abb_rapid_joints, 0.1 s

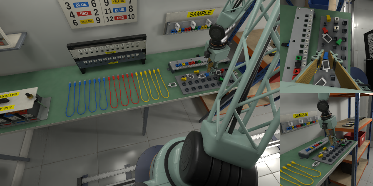R joints 33 39 124 -62 18 119, 550 -440 910, -2 -30 -95, -100 5 1, 24. Torso joints 163. Base. Camera 49 195 1579, 53 -12 -84, -22 -98 0
MoveAbsJ [32.6,39.0,123.8,-61.5,17.7,119.2], vmax, fine, tool0;
g_MoveTo 24.1;
Set_torso [162.9];
Set_base [0.0,0.0,0.0];

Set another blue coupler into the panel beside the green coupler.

MoveAbsJ [33.0,40.3,123.6,-65.1,17.0,122.6], vmax, fine, tool0;
Set_base [0.0,-0.1,0.0];
